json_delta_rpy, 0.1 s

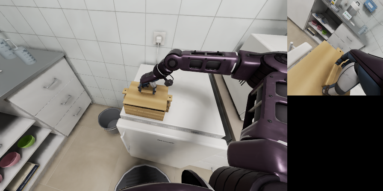R 469 -90 130, -1 -1 -100, 37 93 -1, 37, tips 13 5 105, 13 72 106, 5 38 53, -9 36 47, -18 35 43. Base. Camera 127 -15 513, 63 -11 -77, -17 -99 0

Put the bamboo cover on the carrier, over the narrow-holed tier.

{"arm": {"position": {"x": 0.0, "y": 0.2, "z": -2.2}, "rotation": {"roll": 0.7, "pitch": 0.9, "yaw": 0.0}, "grip": 0.28}}
